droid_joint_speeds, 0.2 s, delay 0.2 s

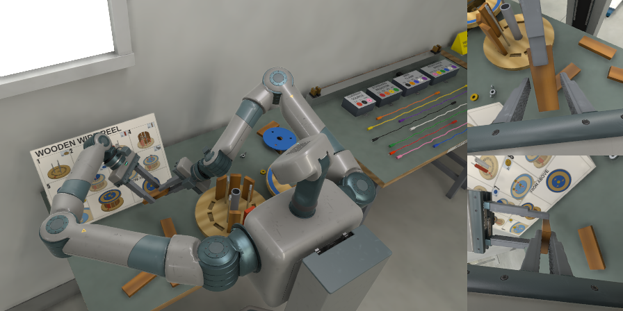R joints 110 3 -107 125 -131 60 5, 501 187 1033, 49 50 -72, -50 -51 -70, 14. L joints 81 48 -79 90 129 -96 -90, 527 216 1004, -50 -51 -70, -71 70 0, 58. Torso joints 699. Base. Camera -363 559 2115, 57 -43 -69, -54 -84 8

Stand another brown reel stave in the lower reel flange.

[0.25, 0.18, 0.09, 0.18, 0.58, -0.06, -0.17, 1.00, 0.13, -0.01, 0.06, -0.02, -0.16, -0.18, -0.24, 0.55, 0.000, 0.000, 0.000, 0.00]
